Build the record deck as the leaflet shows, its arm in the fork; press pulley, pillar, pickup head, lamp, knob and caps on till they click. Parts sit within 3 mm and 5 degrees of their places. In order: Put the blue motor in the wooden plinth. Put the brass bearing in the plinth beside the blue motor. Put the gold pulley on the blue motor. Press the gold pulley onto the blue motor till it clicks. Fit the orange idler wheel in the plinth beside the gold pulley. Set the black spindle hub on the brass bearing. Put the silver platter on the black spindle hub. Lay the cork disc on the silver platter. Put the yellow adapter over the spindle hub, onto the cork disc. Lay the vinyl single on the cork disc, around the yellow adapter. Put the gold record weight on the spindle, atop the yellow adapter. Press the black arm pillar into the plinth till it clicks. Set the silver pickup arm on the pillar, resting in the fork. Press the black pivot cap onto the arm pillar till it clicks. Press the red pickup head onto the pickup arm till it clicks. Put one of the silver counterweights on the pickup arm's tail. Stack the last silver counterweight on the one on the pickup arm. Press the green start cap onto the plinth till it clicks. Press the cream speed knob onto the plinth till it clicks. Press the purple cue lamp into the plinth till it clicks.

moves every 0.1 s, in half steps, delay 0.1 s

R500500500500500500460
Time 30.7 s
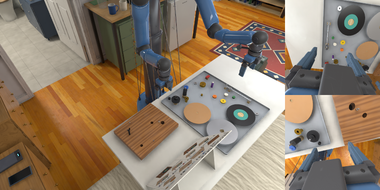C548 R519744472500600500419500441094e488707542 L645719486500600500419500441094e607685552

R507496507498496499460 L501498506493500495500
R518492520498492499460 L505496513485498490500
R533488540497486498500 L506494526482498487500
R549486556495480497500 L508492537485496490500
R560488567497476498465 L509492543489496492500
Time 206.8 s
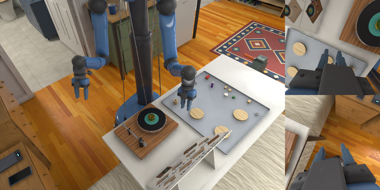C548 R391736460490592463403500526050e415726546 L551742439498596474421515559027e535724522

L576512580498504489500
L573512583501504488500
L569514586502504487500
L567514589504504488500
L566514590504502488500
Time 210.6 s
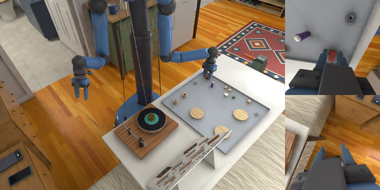C548 R391736460490592463403500526050e415726546 L607777539500600500435500576034e529730551

hold
hold
L500496500
L500480500
L500462497
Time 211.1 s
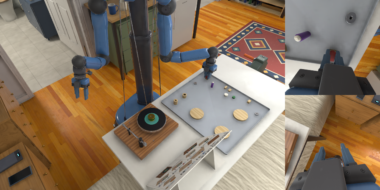C548 R391736460490592463403500526050e415726546 L607776539500600500435500576018e529730551

L500448476500494497500
L500444448499486494500
L502450421496480492500
L500460402491476489500
L499468394491474489500
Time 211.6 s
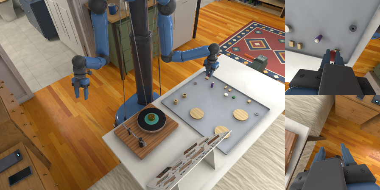C548 R391735461490592463403500526050e415726546 L607764529504600499429504570018e532730550

L495472392489472492500
L490474393488472496500
L484478394487474498500
L477480393488474499500
L469482395489474502500
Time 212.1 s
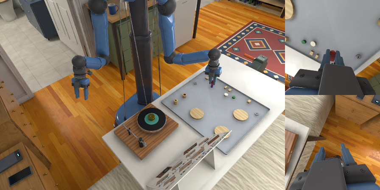C548 R391735460490592463403500526050e415726546 L605756500512599492414514549018e537729545

L459484398489474505500
L451484402489474505500
L445486405491476506500
L441488407493478507500
L438490410494478508500
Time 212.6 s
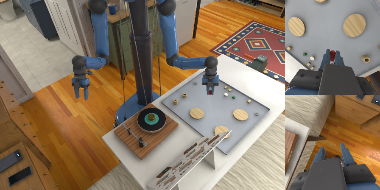C548 R391736460490592463403500526050e415726546 L593751472512598487405515526018e540727536

L434490412496476509500
L428490418496476509500
L422490423496478509500
L415490430498478510500
L410490437498478510500
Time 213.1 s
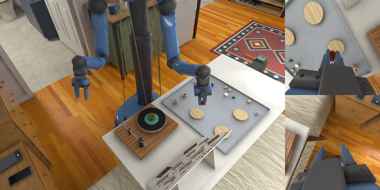C548 R391736460490592463403500526050e415726546 L574749449508599486400508504018e540724524

L408490443499478509500
L406490446499480509500
L404492449500480507500
L402492451500480507500
L400492454501480508500
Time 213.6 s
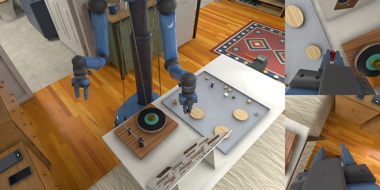C548 R391736460490592463403500526050e415726546 L548746433503599486401501483018e534721513

L400492461504480508500
L397494469505480506500
L395494475504480505500
L392496483504480505500
L392498490507480505500
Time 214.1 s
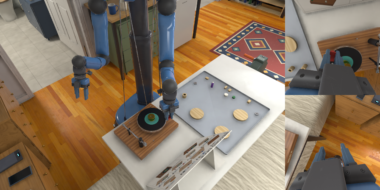C548 R391736460490592463403500526050e415726546 L520745423500599490407497464018e524716503

L392498497508480503500
L391498502508482503500
L392500505509482501500
L392500505510482500500
L392500505506482499500
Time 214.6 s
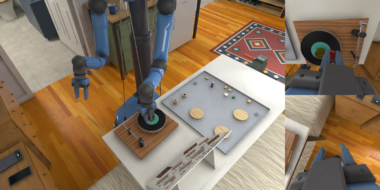C548 R391736460490592463403500526050e415726546 L490745422500600497415498448018e512710497

L393500503502482501500
L400500503500482500500
L413500502500484500500
L433500502499488502500
L454498502499492502500
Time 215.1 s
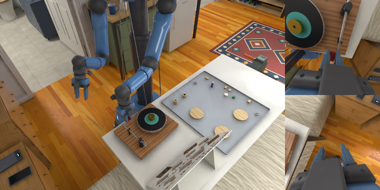C548 R391736460490592463403500526050e415726546 L462745423501600501425501434018e497701493

L477498501
hold
hold
hold
L500508500
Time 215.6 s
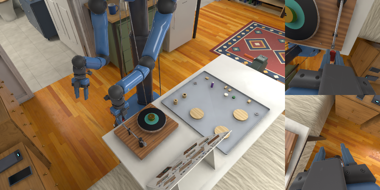C548 R391736460490592463403500526050e415726546 L456745423500600500427500431018e494699492

L499516502
L500524503500502500500
L502528501
L502524501
L502518501
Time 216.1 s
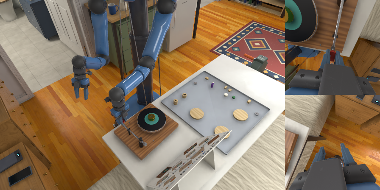C548 R391736460490592463403500526050e415726546 L456750424500600500427501432018e495700493

hold
hold
hold
L499500502500502500500
L498500499
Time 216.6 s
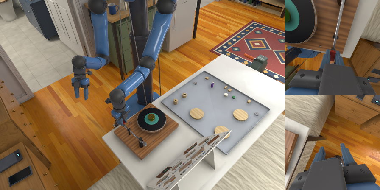C548 R391736460490592463403500526050e415726546 L456752424500600500427500432018e495700493

L498502499500502500500
L500504500500502500500
L500506500
L500508500
L500508500
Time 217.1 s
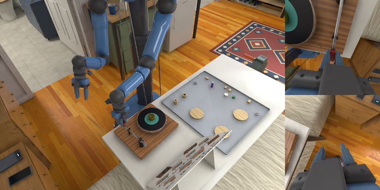C548 R391736460490592463403500526050e415726546 L456753423500600500426501433018e495700493

L500508500
L500506503
hold
hold
hold
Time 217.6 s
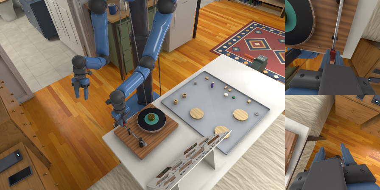C548 R391735461490592463403500526050e415726546 L456754423500600500426500433018e495700493

L500506500
L500510500
L502514501
L502518501
L502522501
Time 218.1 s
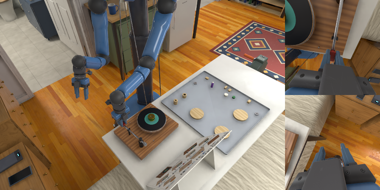C548 R391735461490592463403500526050e415726546 L456755423500600500426500433018e495700493

L500524503
L500524503
L500530503
L502534501
L499504494500500500500
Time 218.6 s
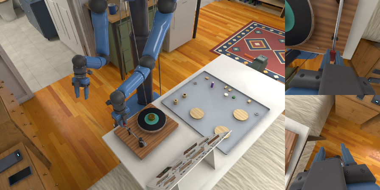C548 R392735461490592462403500526050e415726546 L456756423500600499426499433018e495700493

hold
L498504496
hold
hold
hold
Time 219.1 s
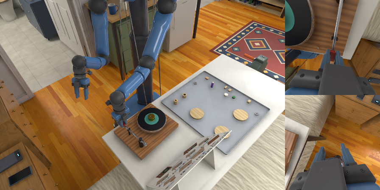C548 R392735461490592463403500526050e415726546 L456756423500600499426500433018e495700493

L498502499500500500500
hold
hold
hold
L500502497500500500510
hold
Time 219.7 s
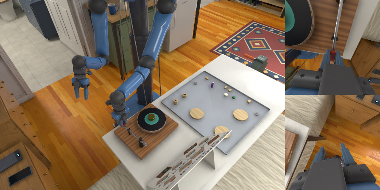C548 R391735461490592463403500526050e415726546 L456756423500600500426500433018e495700493

hold
hold
hold
hold
hold
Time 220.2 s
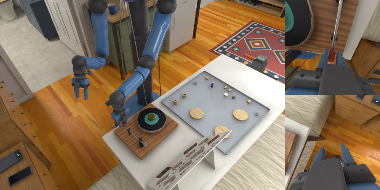C548 R391736460490592463403500526050e415726546 L456756423501600500426500433028e494700493

L502486501
L504470501
L530464499497500500500
L562466499497502498500
L588476501498502496500
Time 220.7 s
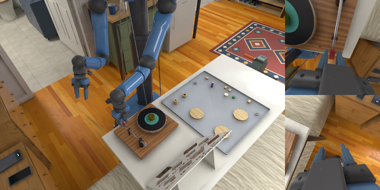C548 R391736460490592463403500526050e415726546 L458751423500600499426499433028e496701493

L600482500496502495500
L606490502495502497500
L605498500495502497500
L606504499496502495500
L606506499496502495500
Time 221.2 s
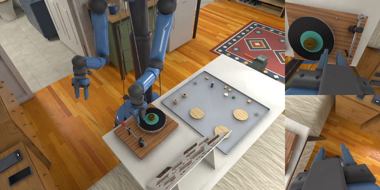C548 R391735460490592463403500526050e415726546 L485747423503600495424499435028e509710498

L605510500496502495500
L605512500496502495500
L605514500495500494500
L605516500495502494500
L602522501496502495500
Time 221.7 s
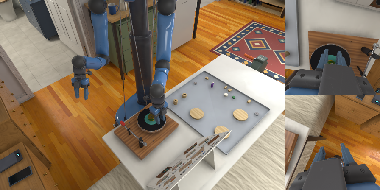C548 R391736460490592463403500526050e415726546 L514750422507599490423499436028e520716504

L600528500495502497500
L590536500495502497500
L579540499
L552542500498500496500
L520540499
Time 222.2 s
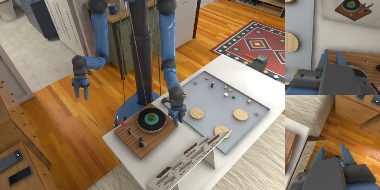C548 R391735460490592463403500526050e415726546 L539759422510599487422499438028e530718508

L502526501
L499508502
hold
L500500500
hold
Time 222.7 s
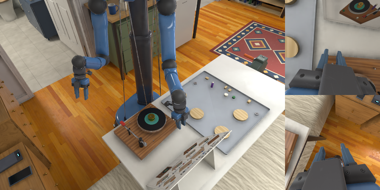C548 R391736460490592463403500526050e415726546 L542764422511598486422500438028e530719509

B499505507
B498516523
B496529539
B494536548
B494534547
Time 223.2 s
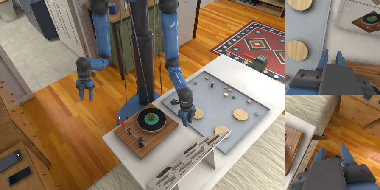C548 R404736455493592462402501520050e424726542 L557764426513598487426501433028e541719513

B496526536
B498512517
hold
hold
hold
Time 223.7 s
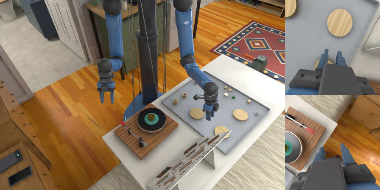C548 R432735449495592461400499510050e439726537 L587765436513598488434499425028e559719520

hold
hold
hold
hold
hold
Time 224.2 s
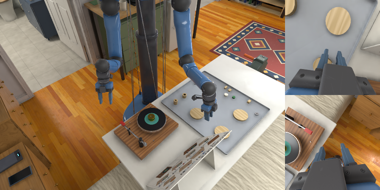C548 R431735448496592462400499510050e439726537 L586765436513598488434500425028e559719520

hold
L518500503498500499513
L541504507
L565506512498502499500
L581506513498502496500
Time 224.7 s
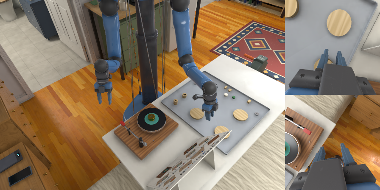C548 R430736448496592462400500510050e439726537 L589765436514598487434500425028e560719520

L592506516496502495500
L598506517496502495500
L601506517496502495500
L602506518496502495500
L604508519496502495500
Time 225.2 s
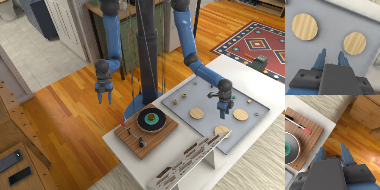C548 R430736448496592462400500510050e439726537 L614767441517597484432500427041e569718521

L605508518495502494500
L603506516495502494500
L601506517496502495500
L601506517496502495500
L601506517495502497500
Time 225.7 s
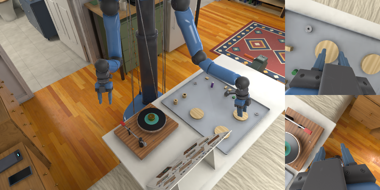C548 R430735448496592462400500510050e439726537 L643769445521596480430500428041e581713520

L593504517495500497500
L583504514496500495500
L562504512496502495500
L543500508
L521498505
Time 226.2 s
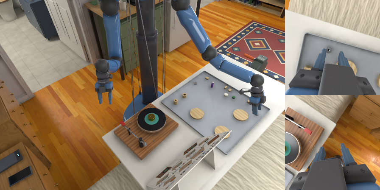C548 R430735448496592462400500510050e439726537 L666771449524594476429500429041e595704518

hold
hold
L500510497
L499520494
L500526497
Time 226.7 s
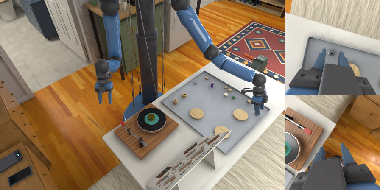C548 R430736448496592462400500510050e439726537 L669772450524594476429500429041e597702517

L500528500
L500522500
L500514500
L500508500
hold
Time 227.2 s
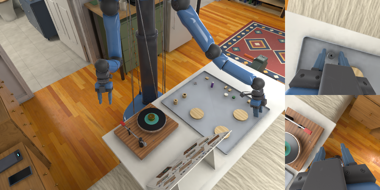C548 R430736448496592462400500510050e439726537 L669778449524594476429500429041e599700516

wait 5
L502500501
hold
hold
hold
L500498500500500500460
hold
hold
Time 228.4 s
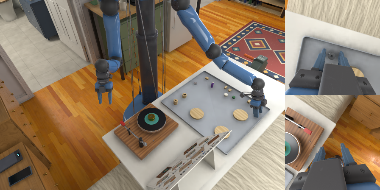C548 R430736448496592462400500510050e439726537 L669778449524594476429500429041e599699515

L500500500
hold
hold
hold
hold
L499492502
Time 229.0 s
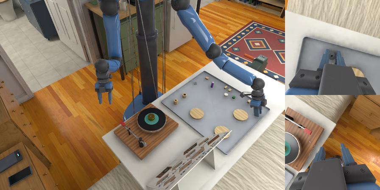C548 R430736448496592462400500510050e439726537 L669778449524594476429500429023e599699515

L497476500
L486462492
L467452481500504500500
L447450470500506500500
L435454464500508500500
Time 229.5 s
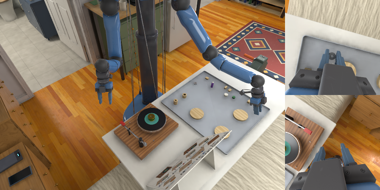C548 R430735449496592462400500510050e439726537 L665770447524594475428500431023e595704517

L427456461500510500500
L426456460500510500500
L427456458500510500500
L427456458502510501500
L430458461500508500500
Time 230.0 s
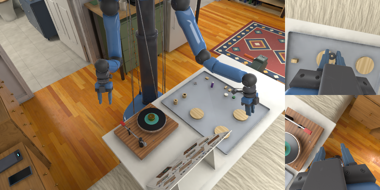C548 R430736448496592462400500510050e439726537 L645757436522594473422501437023e584709516

L437462465499508502500
L447470470499508502500
L462476478
L478486487500502500500
L492492494
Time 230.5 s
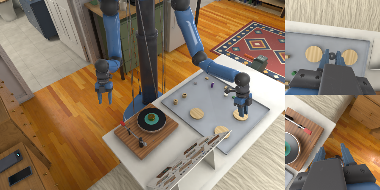C548 R430736448496592462400500510050e439726537 L630749428520594472419500442023e579709512

L498498499
hold
hold
B500498496
B501489484
B501476468
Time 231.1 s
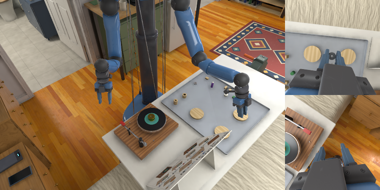C548 R429735449495592462401500511050e438726537 L628749426520594471418500443023e578709511

B501465453
B501458442
B501453435
B501453435
B501457441
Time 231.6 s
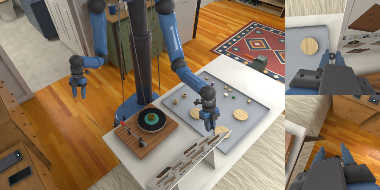C548 R381736465488592463405500531050e412726548 L571749402514594468408500461023e544709497

B500465451
B500475464
L509502501 B500487480
hold
hold
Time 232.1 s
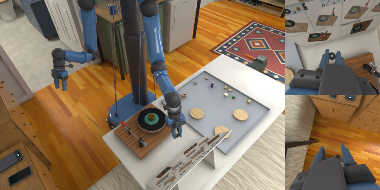C548 R351736483484592465410501543050e391726563 L532748395510594466404501474023e513709491

hold
hold
hold
L492494501
L481494499500502500500
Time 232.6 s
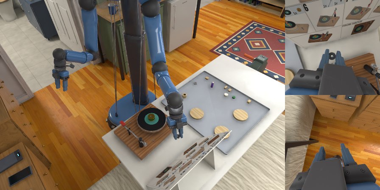C548 R353736483483592465410500543050e392726563 L533749394509594467404500474023e514709491

L466494496500504500500
L445492491500506500500
L425488489500508500500
L408482489500510500500
L400480489500512500500
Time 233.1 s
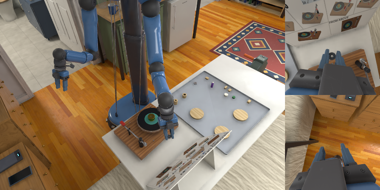C548 R353735482483592465410500543050e391726563 L519746392508594466402500479023e509709490

L399480487500512500500
L402482487502510501500
L410492488502510501500
L426502490499508502500
L457518494499506502500
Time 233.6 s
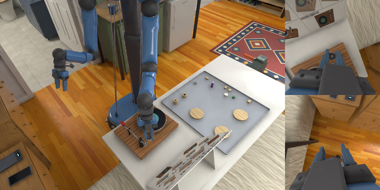C548 R353736483483592465410500543050e391726563 L492743389504594466401500489023e498706486

L484528498
L497520500500500500500
hold
hold
hold
L500500500
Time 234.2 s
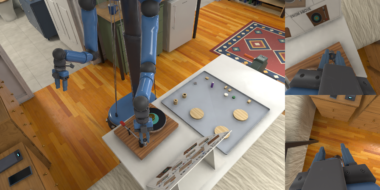C548 R353735483483592465410500543050e391726563 L489747388503594466400500490023e496706487

L497502498
L495506497
L497508500
L499508502
L500510500
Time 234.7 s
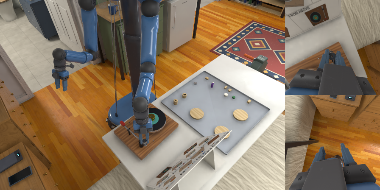C548 R353736482483592465410500543050e391726563 L488748388503594466400500490023e496706486

L500512500
L500512500
L500514503
L500518503
L500522503
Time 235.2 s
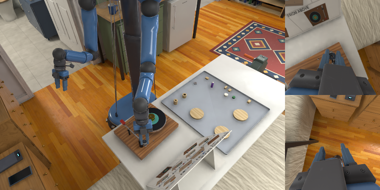C548 R353735483483592465410500543050e391726563 L488750388504594465400500490022e496706487

L500502500502500501500
hold
L501502498
hold
hold
